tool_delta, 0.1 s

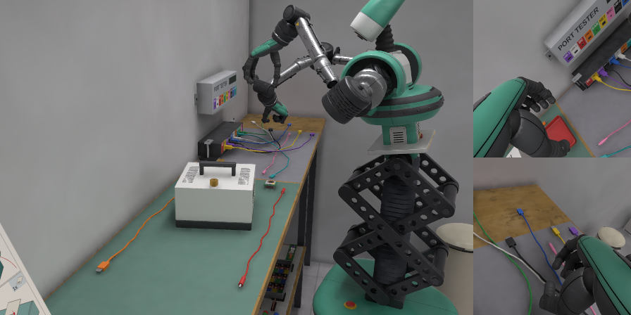R 146 467 1940, -22 89 40, 88 0 48, 9, tips 18 30 107, 18 64 108, 6 44 74, -10 40 66, -21 39 59. L 88 231 1527, 0 100 0, 89 0 -45, 61, tips 15 -9 125, 21 -85 126, 4 -85 125, -12 -86 122, -27 -87 110. Base. Camera 538, 0 30 95, 100 -1 0

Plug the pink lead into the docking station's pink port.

R502520505492499516500t500500500i500500501m500500500r500500500l500500500 L500500500500500500501t500500500i500501500m500500500r500500500l500500500 B500500500
